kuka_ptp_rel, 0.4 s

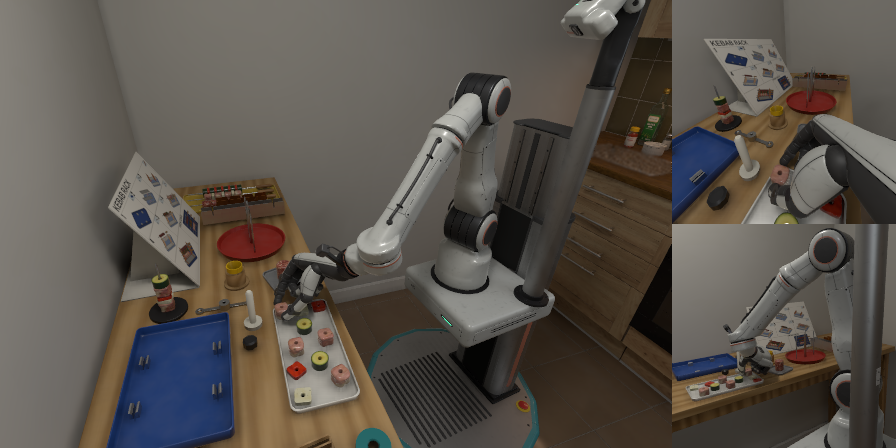R joints -19 5 130 -87 57 157, 609 -1 880, 61 3 -79, 5 -100 1, 19, tips 22 39 176, 22 95 178, 9 62 105, -14 57 94, -30 56 85. Torso joints 397. Base. Camera 768 667 1481, -36 -80 -48, -91 40 0

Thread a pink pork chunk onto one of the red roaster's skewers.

GRIP(10.0)
SET_thumb({thumb_x -0.5, thumb_y 3.6, thumb_z 0.0})
SET_index({index_x -0.5, index_y -3.2, index_z 0.3})
